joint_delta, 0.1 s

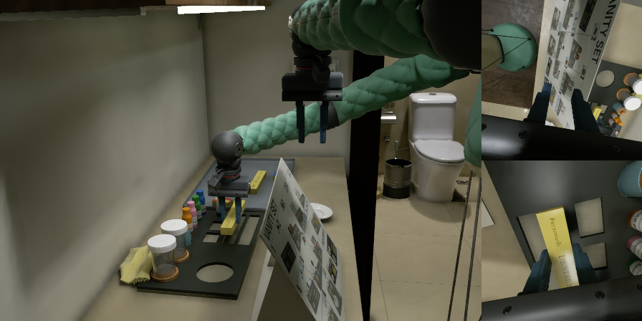R joints 48 48 -61 104 63 -92 153, 733 -269 66, 0 0 -100, 97 -25 0, 31. L joints 103 39 -96 128 100 -86 -16, 569 56 381, -1 0 -100, 97 -24 -1, 30. Torso joints 855. Base. Camera 739 921 620, -3 -95 -31, -100 5 -4

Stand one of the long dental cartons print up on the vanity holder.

R498500500500497504499498 B500500500
